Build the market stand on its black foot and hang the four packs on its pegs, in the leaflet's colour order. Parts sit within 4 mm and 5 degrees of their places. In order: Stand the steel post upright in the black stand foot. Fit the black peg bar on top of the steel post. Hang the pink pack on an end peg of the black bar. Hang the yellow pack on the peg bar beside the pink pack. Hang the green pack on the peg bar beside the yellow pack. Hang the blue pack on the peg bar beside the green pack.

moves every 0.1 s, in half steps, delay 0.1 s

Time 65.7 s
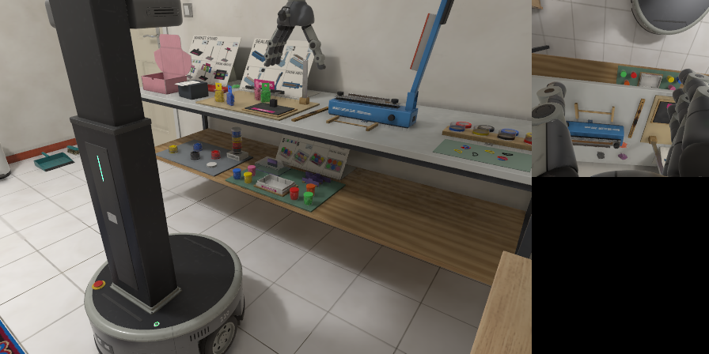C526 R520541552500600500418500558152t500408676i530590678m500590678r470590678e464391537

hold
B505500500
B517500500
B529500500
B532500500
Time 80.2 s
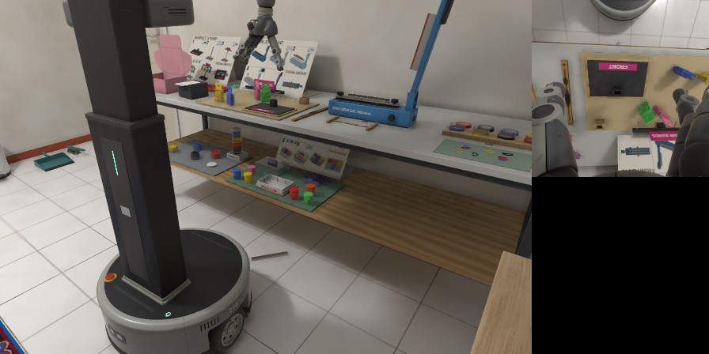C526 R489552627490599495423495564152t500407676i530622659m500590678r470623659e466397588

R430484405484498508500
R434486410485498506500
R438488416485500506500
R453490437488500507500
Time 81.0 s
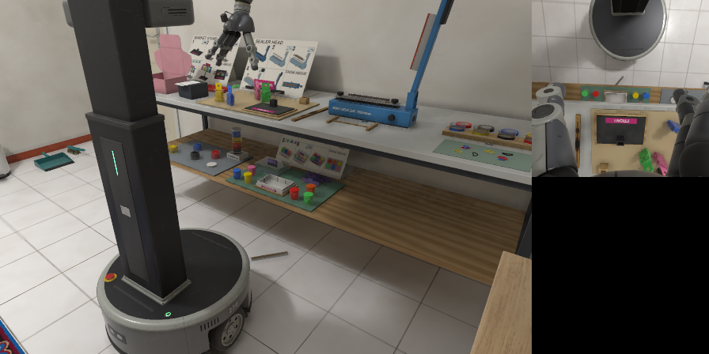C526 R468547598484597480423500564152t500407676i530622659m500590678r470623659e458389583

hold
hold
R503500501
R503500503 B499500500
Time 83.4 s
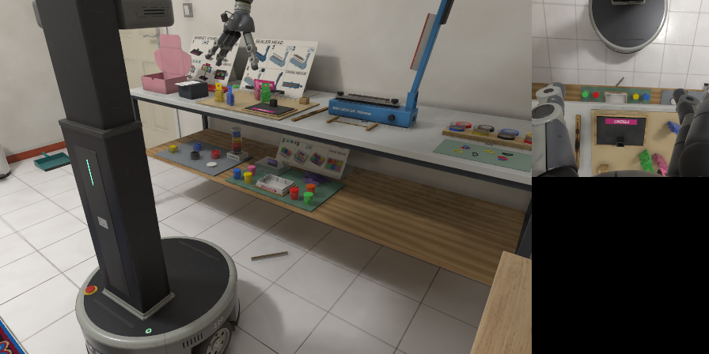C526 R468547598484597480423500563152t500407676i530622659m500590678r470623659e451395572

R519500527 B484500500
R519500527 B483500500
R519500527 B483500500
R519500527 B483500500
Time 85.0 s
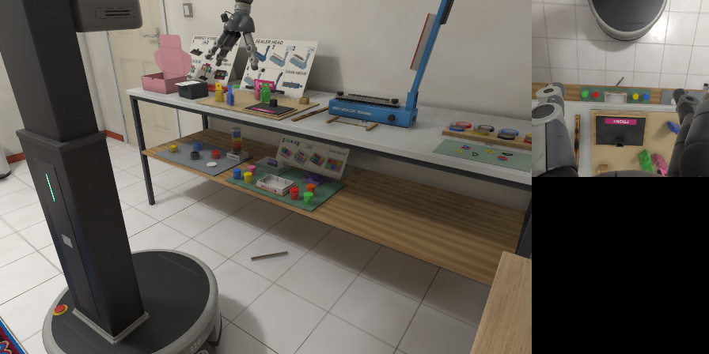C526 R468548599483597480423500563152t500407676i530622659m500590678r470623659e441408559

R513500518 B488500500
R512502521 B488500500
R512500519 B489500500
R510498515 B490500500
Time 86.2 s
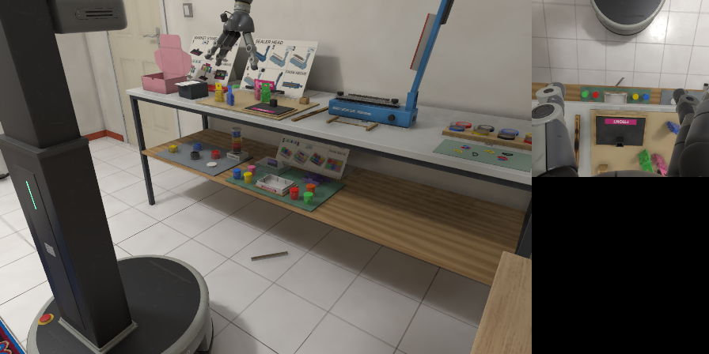C526 R468547598484597480423500563152t500407676i530622659m500590678r470623659e436415553

R503500503
hold
hold
hold
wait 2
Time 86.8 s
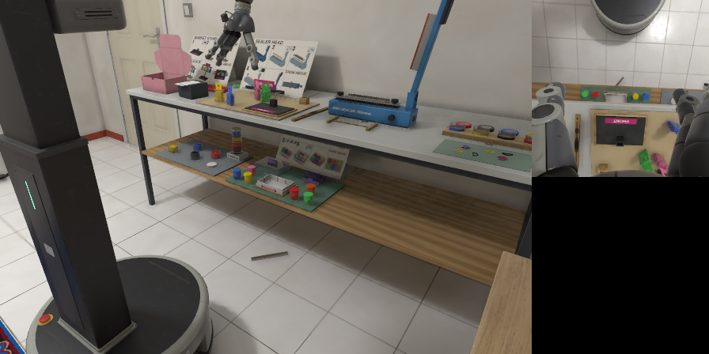C526 R468547599484597480423500563152t500407676i530622659m500590678r470623659e436415553

hold
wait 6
R484500502504508499500t500506500i500502498m500494500
R465500505509516495500t500512500m500488500
R445498508515526488500t500512500m500488500
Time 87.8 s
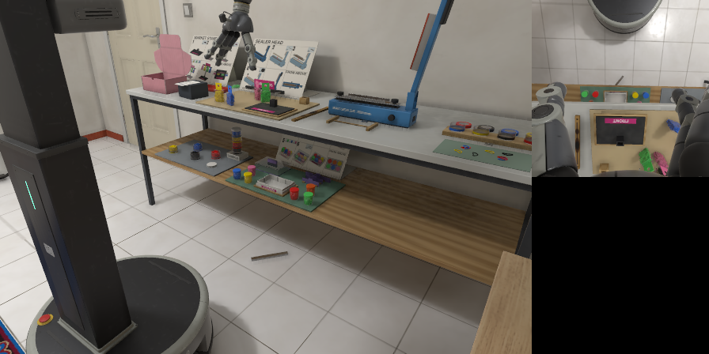C526 R466548599484597482425500567152t500410676i530622660m500586678r470623659e436414552

R429498510518532485500t500510500i500503497m500489500
R421498511518534485500t500508500m500489500
R421498511518536485500t500507500m500489500
R421498511517536483500t500506500m500489500
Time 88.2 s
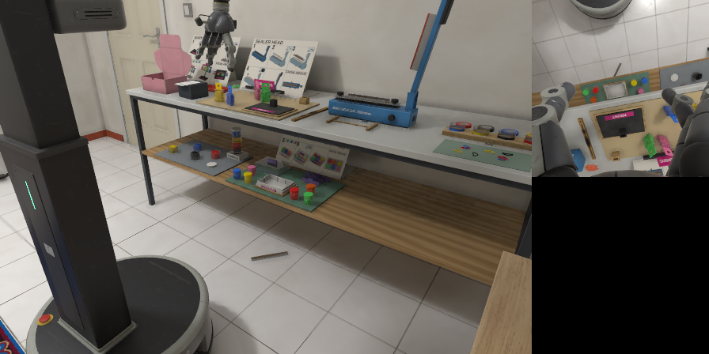C526 R448548602494600500447497585122t500424677i530621660m500569678r470623659e423400550

R421498511516534479500t500507500m500489500
R428498512512532481500t500507499m500489500
R434500512511528483500t500508499m500489500e414480528
R450502508508522486500t500508499m500488500e427488523
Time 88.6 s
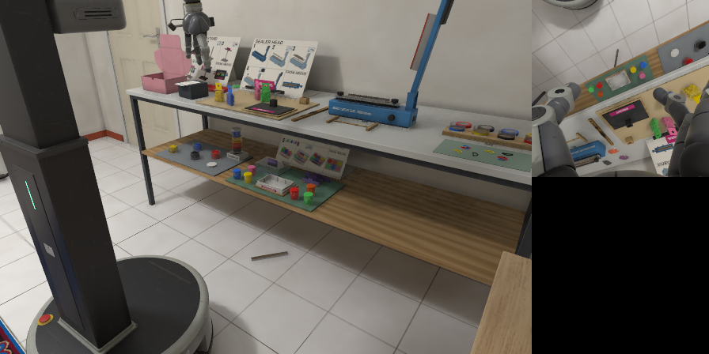C526 R433547605510599510469494595101t500432676i530621661m500556678r470623659e404393555

R465500505505514490500t500509500m500488497
R482500503502508495500t500509500m500488492
R494500502t500510500m500488486
Rt500510500m500488485
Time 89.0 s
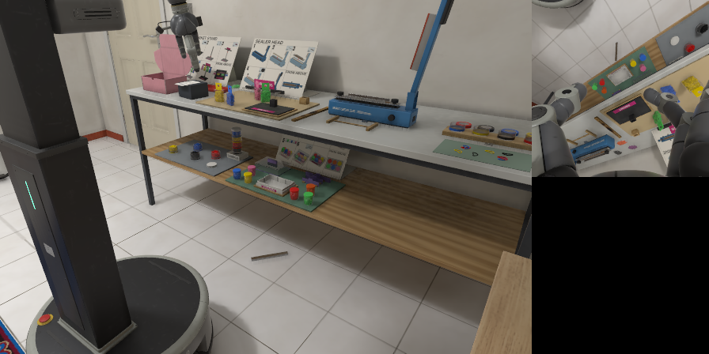C526 R428547605515598511476493597075t500441676i530621661m500540670r470623659e396392557

Rt500509500m500489490
Rt500511494m500490495
Rt500512489m500497498
R500504500t500512485m500496499
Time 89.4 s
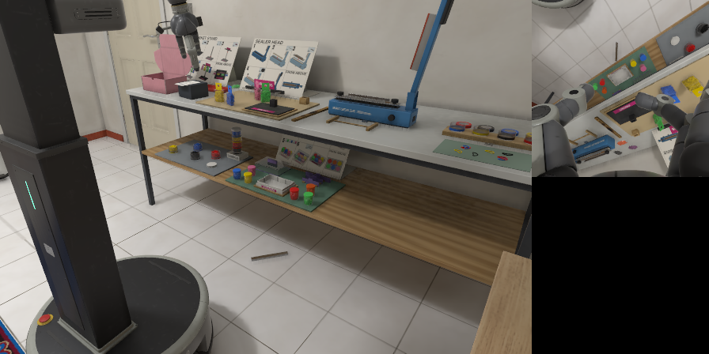C526 R428548605515598511475493597053t500452674i530621661m500529660r470623659e396392557

R500512500t500513486e498512501
R500518500t500510491e497520499
R500522500t500507496e499524498
R500528500t500505499e500530500
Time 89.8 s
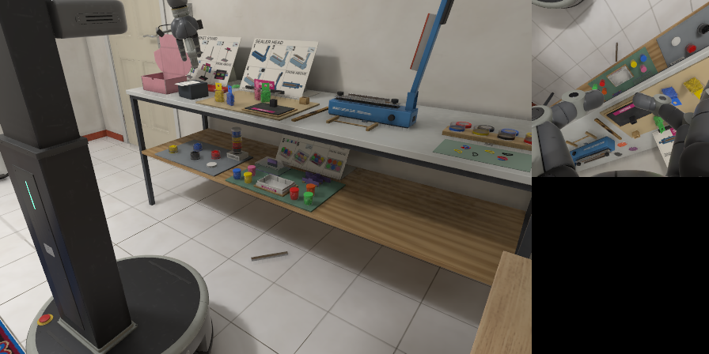C526 R428551605515598511475493597036t500467658i530621661m500527660r470623659e396394558

R500536500t500495504m500496499r500501499e500536500
R500542500t500502501i500505496m500499500r500502498e501542502
R500546500t500503500e500544504
R500548500r500503497e500546506
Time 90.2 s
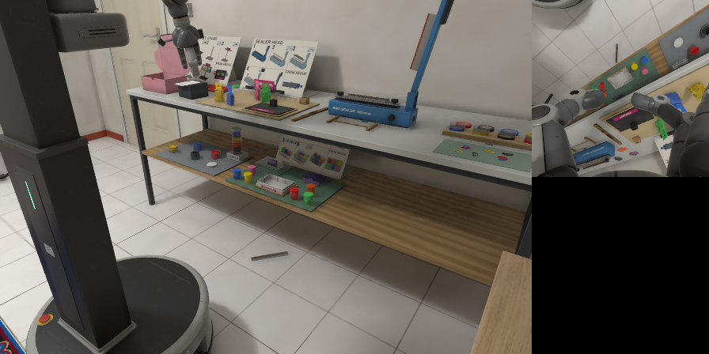C526 R428561605515598511475493597032t500469659i530624658m500525659r470622659e396405558

R500546500i500501499e501544504
R500544500e501542502
R500540500e500540500
R500538500e499538498
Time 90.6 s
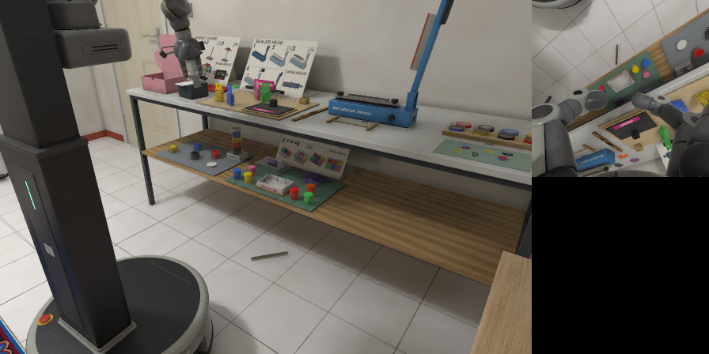C526 R428570605515598511475493597030t500472658i530625657m500525660r470622659e396412559

R500540500e499540498
R499542498e500542500
R499542498e500542500
R500538500e499540498
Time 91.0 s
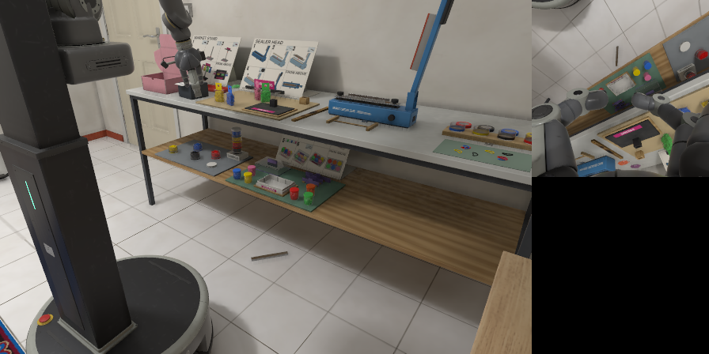C526 R428579605515598511475493597030t500472658i530625657m500525660r470622659e396421559

R500540500e500540500
R500540500e500540500
R500542500e501542502
R500540500e500540500
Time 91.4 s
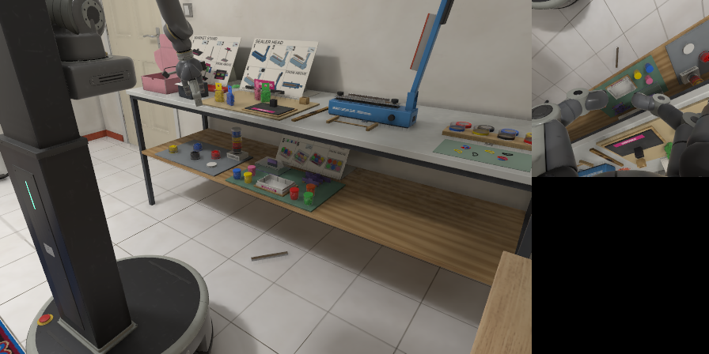C526 R428588605515598511475493597030t500472658i530625657m500525660r470622659e396430559

R500540500e500540500
R500538500e499540498
R500538500e499540498
R500542500e500542500
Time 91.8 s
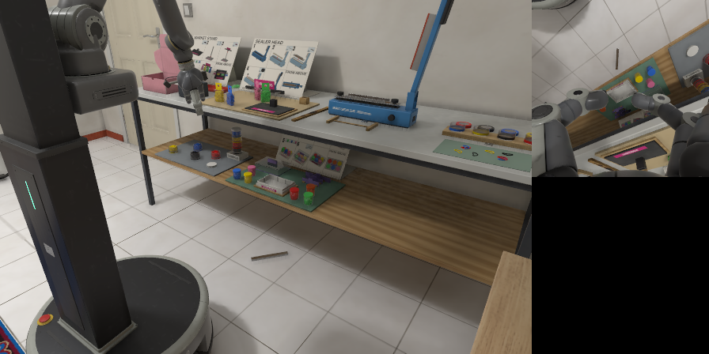C526 R428597605515598511475493597030t500472658i530625657m500525660r470622659e396439559

R502542499e500542500
R502542499e500542500
R500540500e500540500
R500540500e500540500
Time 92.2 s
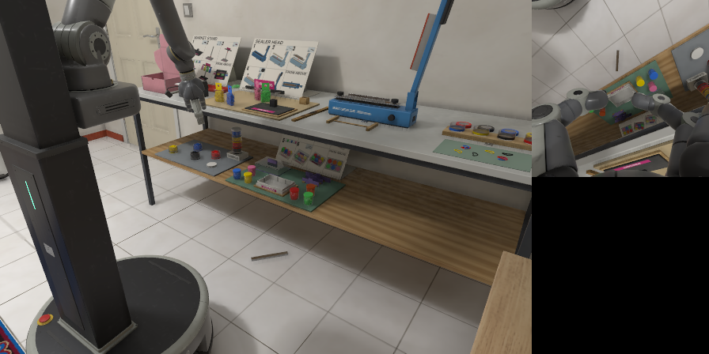C526 R428607605515598511475493597030t500472658i530625657m500525660r470622659e396451559

R500540500e500540500
R500540500e500540500
R499538498e499538498
R500538500e499540498
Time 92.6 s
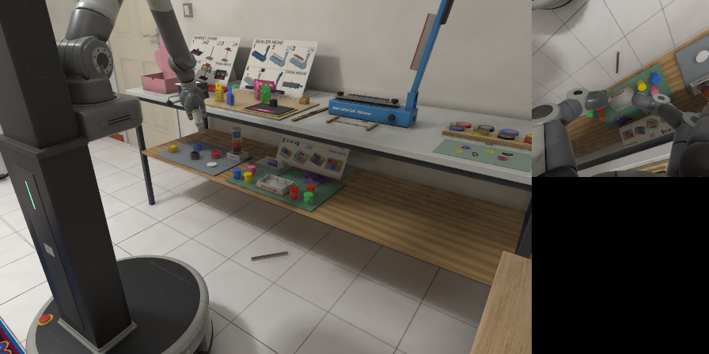C526 R428615605515598511475493597030t500472658i530625657m500525660r470622659e396458559

R500540500e500542500
R500542500e500542500
R500544500e501542502
R500540500e500540500
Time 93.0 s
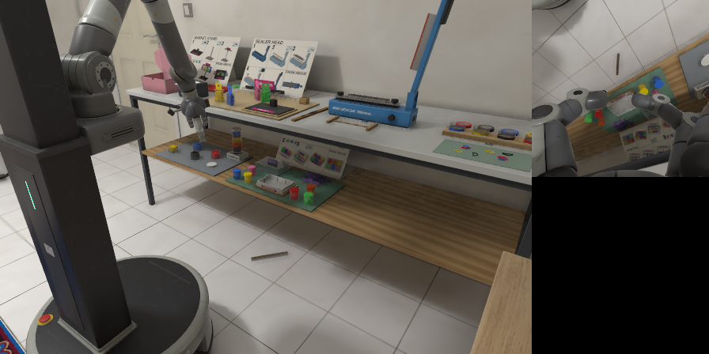C526 R428624605515598511475493597030t500472658i530625657m500525660r470622659e396467559

R500540500e500540500
R500540500e500540500
R500540500e500540500
R500538500e499540498
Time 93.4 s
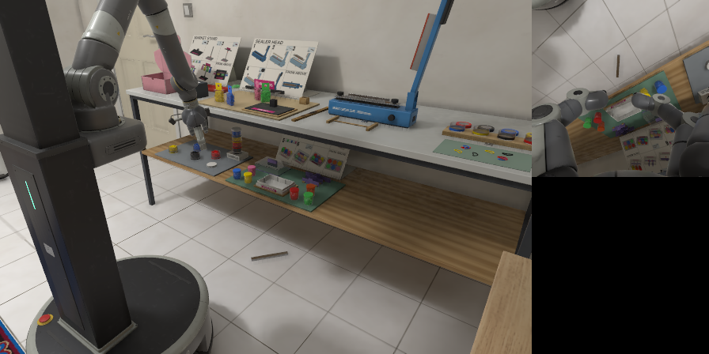C526 R428633605515598511475493597030t500472658i530625657m500525660r470622659e396476559

R499538498e499540498
R499540498e500540500
R500538500e500540500
R500532500e500536496
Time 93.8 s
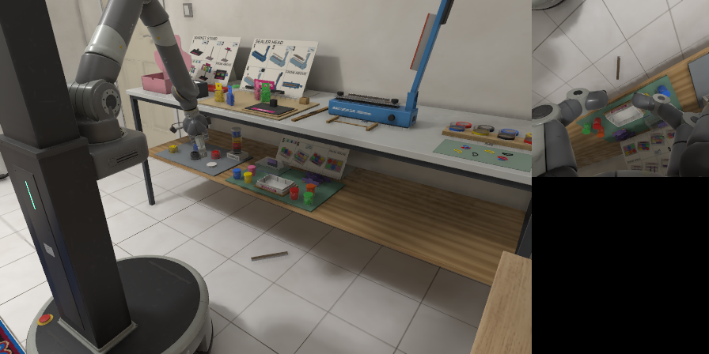C526 R428643605515598511475493597030t500472658i530625657m500525660r470622659e396487559

R500526500e499530492
R500520500e498522494
R500512500e499514498
R500506500e501506502
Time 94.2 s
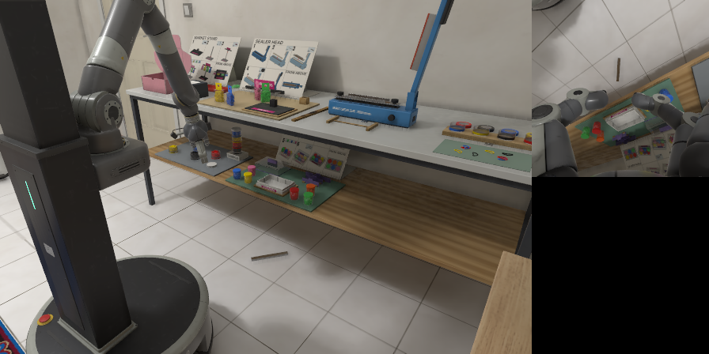C526 R428647605515598511475493597030t500472658i530625657m500525660r470622659e396491557

Re501502502
hold
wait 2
R500504500
R500510500e500510500
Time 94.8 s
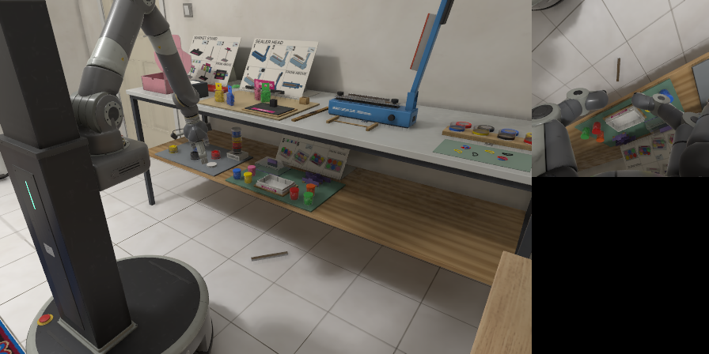C526 R428647605515598511475493597030t500472658i530625657m500525660r470622659e396492557

R500518500e499520498
R500526500e499528498
R500534500e500534500
R500542500e501542504
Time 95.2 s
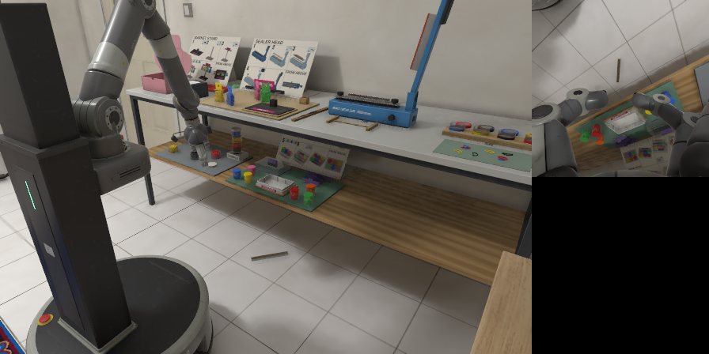C526 R428651605515598511475493597030t500472658i530625657m500525660r470622659e396496558

R500550500e503546507
R500550500e501546508
R500544500e499542503
R500538500e499540498
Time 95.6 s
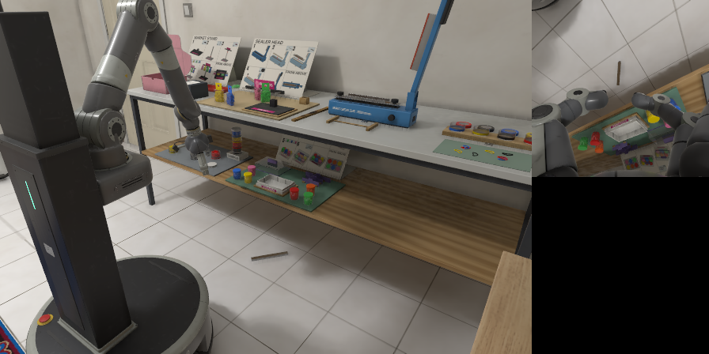C526 R428663605515598511475493597030t500472658i530625657m500525660r470622659e396508559

R500540500e500542500
R500540500e500540500
R500540500e500540500
R500538500e500540500
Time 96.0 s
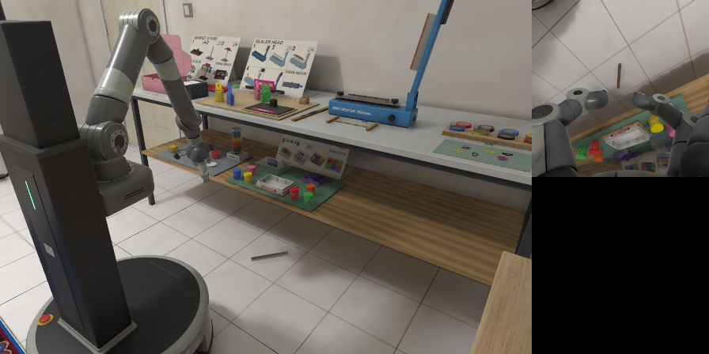C526 R428672605515598511475493597030t500472658i530625657m500525660r470622659e396517559

R500542500e501540502
R500540500e500540500
R500538500e499540498
R500540500e499540498
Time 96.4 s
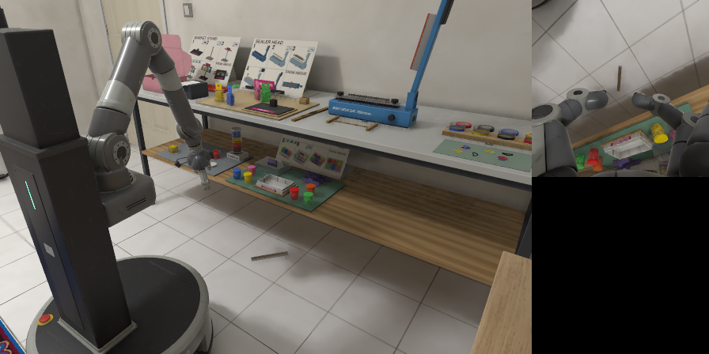C526 R428680605515598511475493597030t500472658i530625657m500525660r470622659e396524559

R500544500e501542502
R500542500e500540500
R500536500e499538498
R499538498e499538498
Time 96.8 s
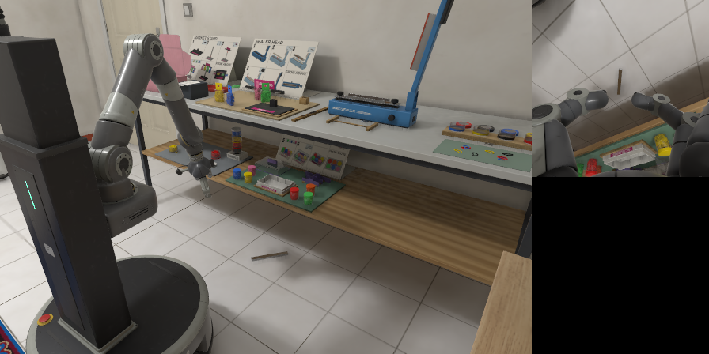C526 R428689605515598511475493597030t500472658i530625657m500525660r470622659e396533559

R499542498e500542500
R500542500e500542500
R500540500e500540500
R500538500e500538500
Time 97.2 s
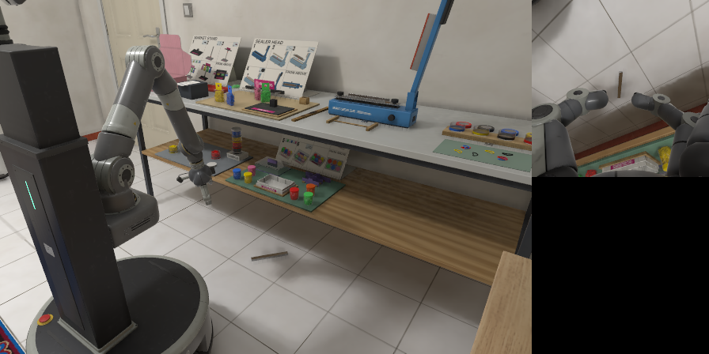C526 R428698605515598511475493597030t500472658i530625657m500525660r470622659e396542559

R500540500e500540500
R500540500e500540500
R500540500e500540500
R500538500e500540500
